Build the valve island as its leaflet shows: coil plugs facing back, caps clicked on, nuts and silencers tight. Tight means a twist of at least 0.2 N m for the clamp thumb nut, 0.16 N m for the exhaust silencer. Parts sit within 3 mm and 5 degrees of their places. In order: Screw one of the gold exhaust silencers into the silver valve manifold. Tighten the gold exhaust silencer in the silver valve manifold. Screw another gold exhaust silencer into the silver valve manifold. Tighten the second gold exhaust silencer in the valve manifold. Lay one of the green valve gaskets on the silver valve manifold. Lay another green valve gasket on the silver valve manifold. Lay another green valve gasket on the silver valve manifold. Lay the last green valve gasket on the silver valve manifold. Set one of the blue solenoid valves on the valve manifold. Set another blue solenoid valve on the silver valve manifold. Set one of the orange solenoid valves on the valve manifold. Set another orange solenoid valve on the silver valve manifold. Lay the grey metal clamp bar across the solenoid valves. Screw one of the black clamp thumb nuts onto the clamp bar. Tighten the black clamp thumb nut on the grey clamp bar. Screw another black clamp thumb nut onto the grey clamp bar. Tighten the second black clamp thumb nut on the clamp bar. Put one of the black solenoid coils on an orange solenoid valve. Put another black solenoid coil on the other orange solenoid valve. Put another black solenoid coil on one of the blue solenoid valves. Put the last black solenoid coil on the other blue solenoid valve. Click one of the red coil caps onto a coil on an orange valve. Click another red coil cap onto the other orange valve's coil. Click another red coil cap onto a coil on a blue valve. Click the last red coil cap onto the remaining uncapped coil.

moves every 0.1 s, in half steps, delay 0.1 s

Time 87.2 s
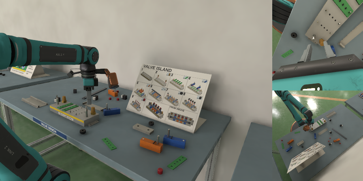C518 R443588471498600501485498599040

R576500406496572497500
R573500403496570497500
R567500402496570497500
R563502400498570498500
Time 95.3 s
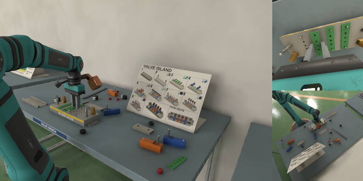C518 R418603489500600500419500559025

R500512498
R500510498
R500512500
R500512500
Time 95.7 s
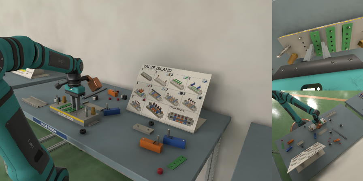C518 R418605489500600500419500559025

R498510500
R498508498
hold
R500502498
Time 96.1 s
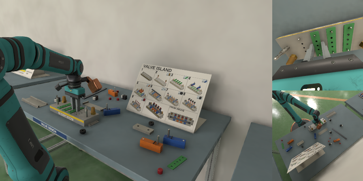C518 R418606489500600500419500559025

hold
hold
R500500500500500500510
R500496500500500500509
R500484498
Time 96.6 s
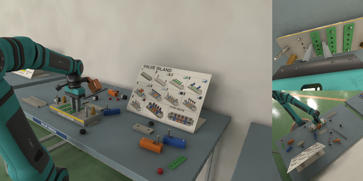C518 R418606489500600500419500559034

R500468498
R512442492500502500500
R527426487500504500500
R560432472500508500500
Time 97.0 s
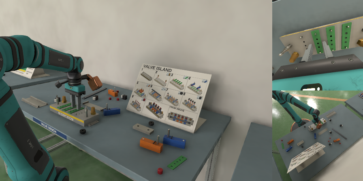C518 R419599488500600500420500560034

R589454459500510500500
R611476449500514500500
R618490442500514498500
R621496439500516498500
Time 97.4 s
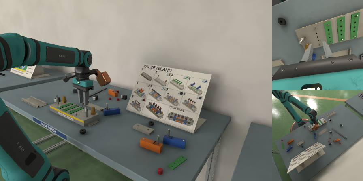C518 R435593481499600501424499565034

R619498436498516498500
R620500434498516498500
R620500433498516498500
R621500429498516498500
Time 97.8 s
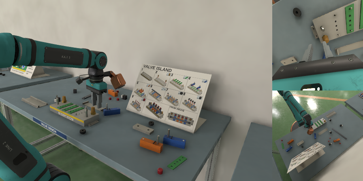C518 R454593471499600501430498571034

R620500424498514498500
R620500420498512498500
R621500416498510498500
R624500411498510498500
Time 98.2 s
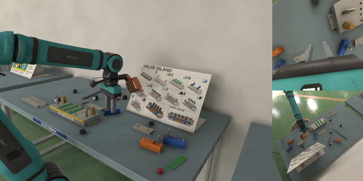C518 R472593459499600501436498576034

R627500405498508498506
R628502399496506497500
R629500396496504497500
R628500391
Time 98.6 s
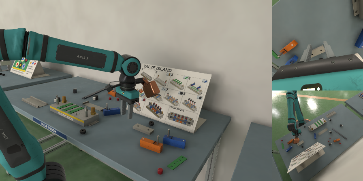C518 R492593444499600501439499579040

R626500387498500498500
R623500382498496498500
R622500378498494498500
R618500375498492498500
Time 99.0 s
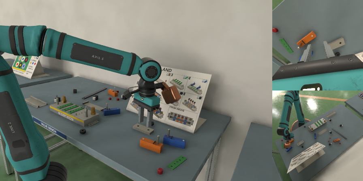C518 R512593426499600501438499578040

R614500375498492500500
R607502379498490500500
R596502387498490500500
R576506408498490498500
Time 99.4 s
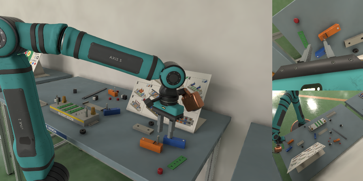C518 R529594407499600501434498575040

R553516430
R530538459
R516556479498498500500
R506566491498498500500
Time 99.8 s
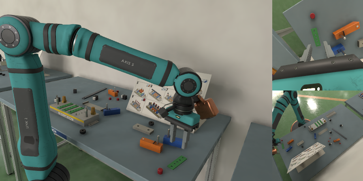C518 R537598398500600501432499574040

R501560496
R498544498
R498526498
hold
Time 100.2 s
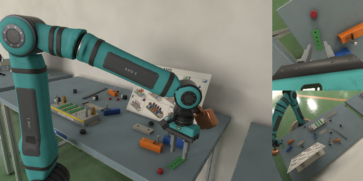C518 R537607398499600500432499573040

hold
R498498500
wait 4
R496498499
hold
R496498501
hold
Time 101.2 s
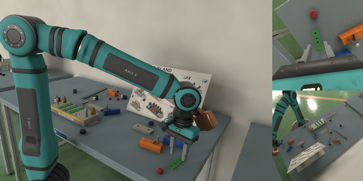C518 R537608398500600500432499573040

hold
hold
R498506498
R498516498
R498528498
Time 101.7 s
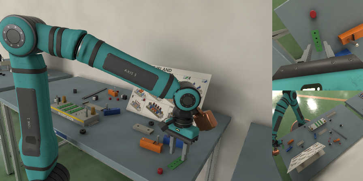C518 R537608398500600500432499573040

R498536500
R496532499
R496524499
R498512500
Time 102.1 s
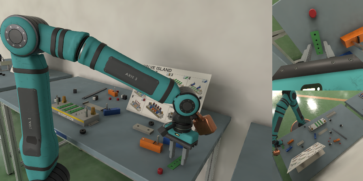C518 R537614398500600500432499573040

hold
hold
hold
R498498500500500500474
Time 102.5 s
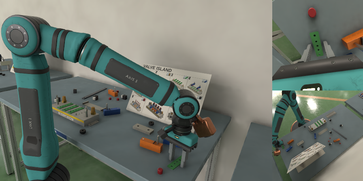C518 R537615398500600500432500573040

hold
hold
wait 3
R498486500
R496468499
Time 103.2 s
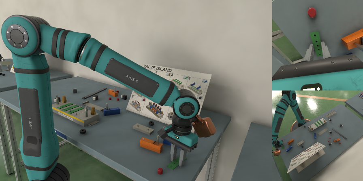C518 R537615398499600500432499573025

R487432506500502498500
R475402516500504498500
R449380535500508498500
R423376555500512500500
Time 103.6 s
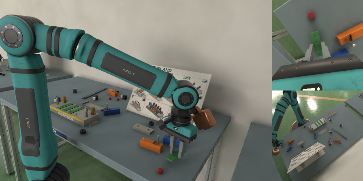C518 R534602400500600500433500574025

R399396575500514500500
R383424586500514502500
R373456593500514502500
R371478594502512502500
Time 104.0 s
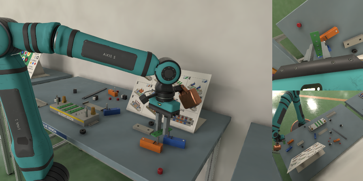C518 R517588413500600499439501579025

R369492594502510500500
R369498594502508500500
R369500594
R371500594
